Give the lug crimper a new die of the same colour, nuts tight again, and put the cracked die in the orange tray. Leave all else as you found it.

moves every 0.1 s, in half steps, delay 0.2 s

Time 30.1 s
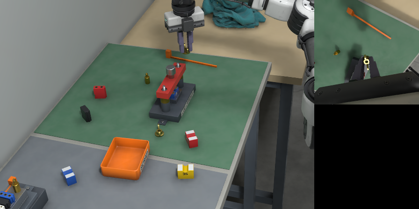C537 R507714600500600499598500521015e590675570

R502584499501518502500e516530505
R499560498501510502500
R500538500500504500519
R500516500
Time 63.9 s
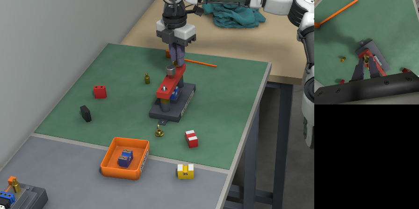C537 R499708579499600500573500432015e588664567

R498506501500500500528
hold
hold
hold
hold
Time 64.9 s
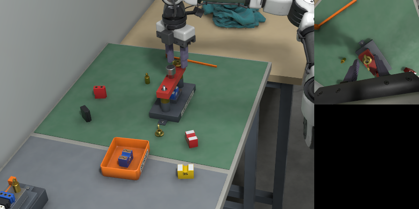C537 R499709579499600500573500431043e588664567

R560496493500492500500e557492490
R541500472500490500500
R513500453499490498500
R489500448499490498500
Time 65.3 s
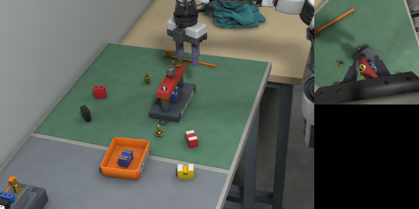C537 R508708578499600500576501436044e598663565

R463500460499490498500
R449500478500488500500
R453500510500490500500
R470502537500490500500
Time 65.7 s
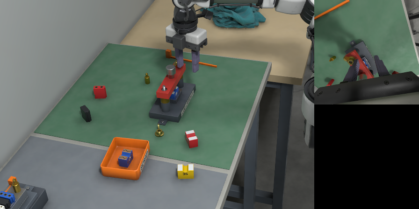C537 R503708570500600500581500441043e593663565

R496502555498490501500
R520502557500490500500
R544500539500490500500
R554500515501490502500
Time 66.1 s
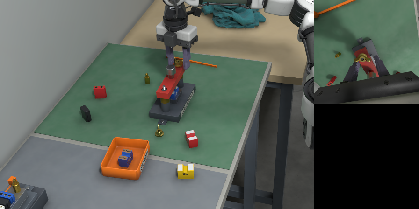C537 R501708579500600499585500447043e590665567

R544500482501490502500
R527500460502492499500
R498500447499490498500
R473500450499490498500
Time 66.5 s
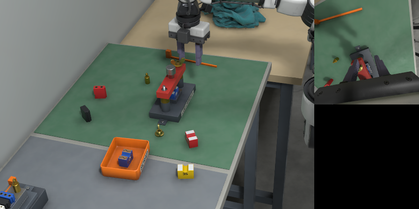C537 R510708578499600500588501453043e599665566

R454500472499490498500
R450500500500490500500
R464502532500490500500
R482502550498490501500
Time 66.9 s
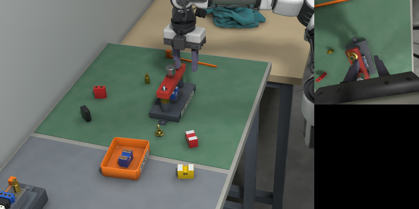C537 R503708572500600500591500459042e592665567

R512502556500490500500
R537502550500490500500
R549500523501490502500
R547500493501490502500
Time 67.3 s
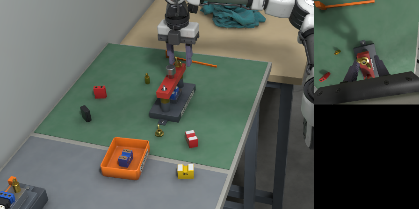C537 R503708581500600500594500466043e591667568

R530500463500490500500
R511500447499490498500
R484500447499490498500
R461500461499490498500
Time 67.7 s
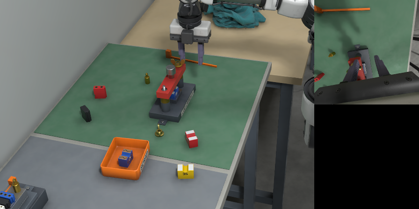C537 R510709577499600500596501472043e599668567

R451500491500490500500
R457502522500490500500
R476502548500490500500
R500502560500490500500e494504502
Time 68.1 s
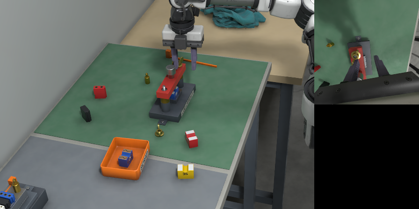C537 R502709574500600500598500479042e591668568

R525500554501490502500
R543500535501490502500
R547500500500490500500
R539500471500490500500
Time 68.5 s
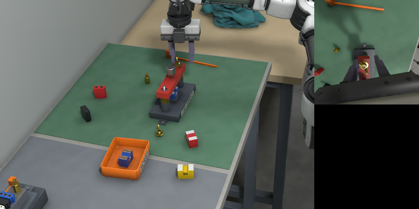C537 R505709584500600500599500486044e593669568

R518500450500490500500
R496500444500490500500
R469500455499490498500
R455500479499490498500
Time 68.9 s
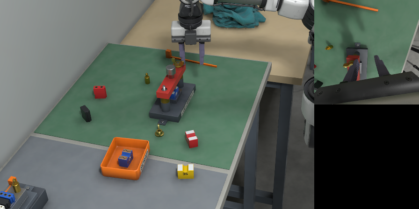C537 R510709576499600500600501492043e598669567

R455500516499490498500
R463500540500488500500
R487502557501490502500
R509502556501492502500
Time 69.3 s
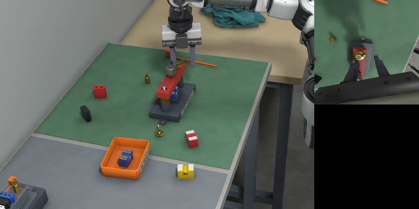C537 R501709577500600500600500500042e589669568

R501502519
R481502477500498500500
R475502466
hold
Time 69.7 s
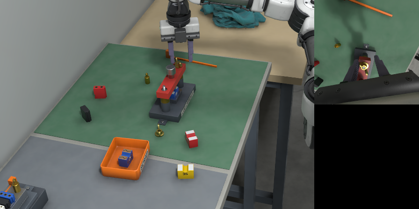C537 R500709581500600500600500504043e588670569

hold
hold
hold
R500500500500500500460
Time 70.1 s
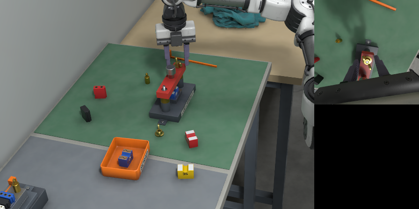C537 R499709579500600500600500504043e587670569

R502500499500500500460
R500500500500500500460
hold
R500500500
R500500500500500500471
hold
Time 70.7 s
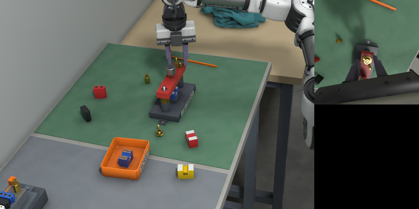C537 R499709579500600500600500504022e587670569

hold
R500500500500508500500
R500500500500546500500
R499500498500588500500
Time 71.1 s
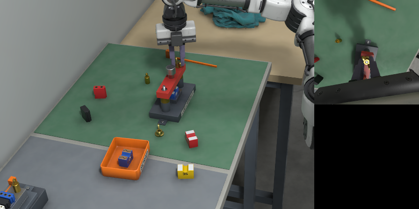C537 R499709579500600500600500502016e587670569

R497500500500614500500
R497500500500612500500
R498500501500574500500
R498500501500532500500
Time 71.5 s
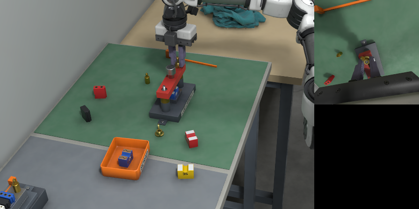C537 R499709579500600500579500439016e588665567

hold
hold
R498500501500506500518
hold
hold
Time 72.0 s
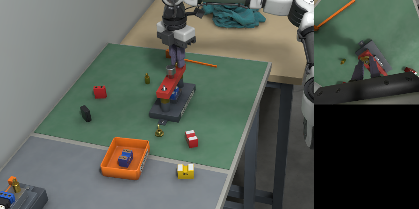C537 R499709579500600500571500430016e588664567

hold
hold
hold
R500494500
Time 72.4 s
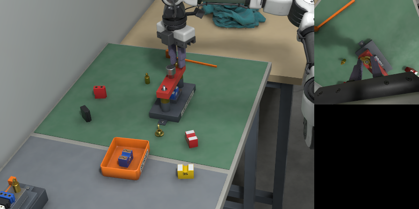C537 R499709579500600500570500429034e588664567

R499466498
R497438492500498500500e492468486
R487436465500490500500e485464484
R476456433500480500500e477478489
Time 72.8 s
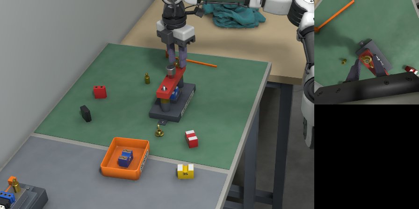C537 R499705579500600500570500428034e587661565

R466480411500470500500e466510505
R463494403500464500500e459520508
R462500401500462500500e454514505
R462500401500460500500e453502497
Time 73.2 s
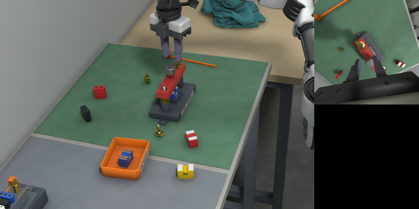C537 R494697565500600500580500440034e581661565

R462500401500460500500
R463506403500462500500
R467522408500462500500
R469542418498462501500
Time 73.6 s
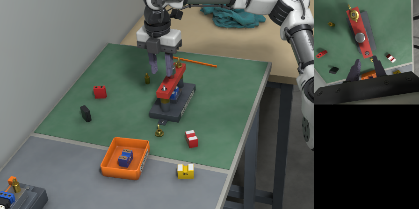C537 R486697545500600500593500464034e571661564

R477570442497462500500
R487590465500462500500
R495594484500464500500
R499582496498470501500
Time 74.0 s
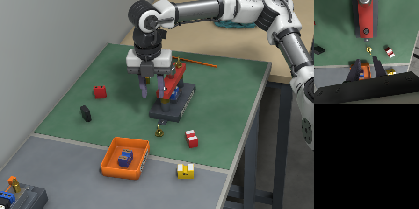C537 R480708531500600500600500490034e562667565

R500550500498482501500
hold
hold
hold
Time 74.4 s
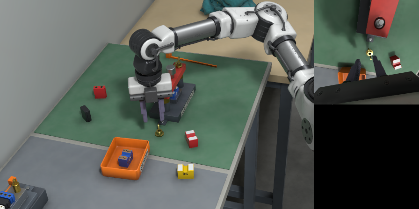C537 R480722530500600500600500508034e562674567

hold
R511520502
R518538501500498497500
R517548503
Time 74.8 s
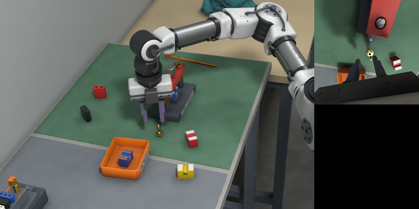C537 R481722530499600500600501508034e563674568

R507542500
R503534500
R502524499
R500512500
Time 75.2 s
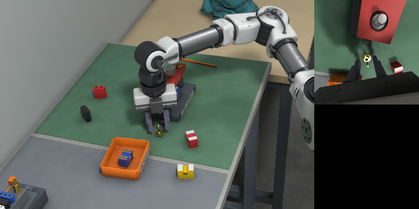C537 R483731530501600500600499509034e564678569

hold
hold
R500500500500500500466
hold
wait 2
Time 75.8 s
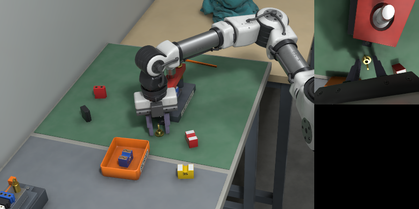C537 R483733530501600500600499509034e564679569

hold
hold
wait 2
R500466500
R500430500
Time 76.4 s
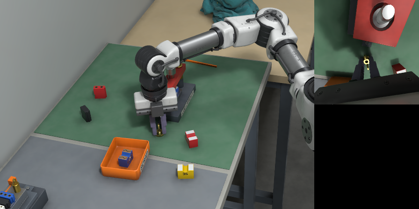C537 R483733530501600500600499509015e564679569

R498400501
R500392503
R502392516500502500500
R507400532
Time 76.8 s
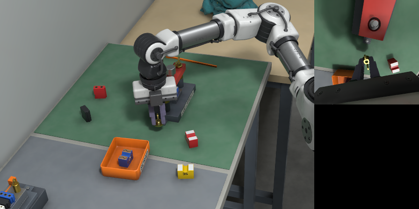C537 R483718530500600500600500509015e564671567

R513432565
R521468592
R523494598
R519500583
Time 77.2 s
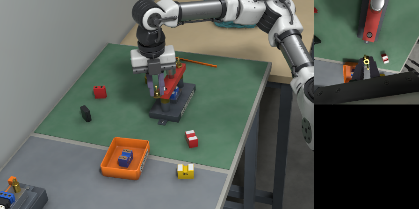C537 R485701539500600500600500508015e569666566

R511500549
R504500519
hold
hold
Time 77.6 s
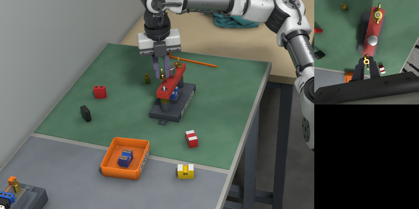C537 R488701553500600500600500508015e573668568

R500514490
R501528482
R503532483
R502526493
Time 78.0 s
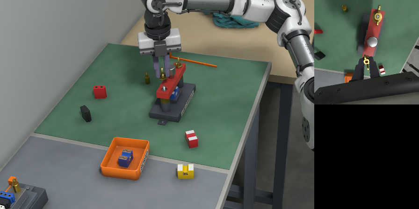C537 R488702552500600500600500508015e574669568

R500522497
R500520500500508503500
R500512500501546502500e509486496
R500508500500590500500e510468490
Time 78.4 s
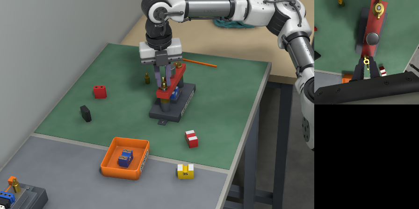C537 R488708550500600500600500507015e574671569

R500508500499616498500
R501506502499614498500
R501506502499574498500
R501506502500532497500
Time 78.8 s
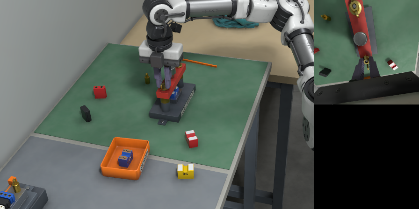C537 R488708550499600500586501449015e577664566

hold
hold
R500506500500500500528
hold
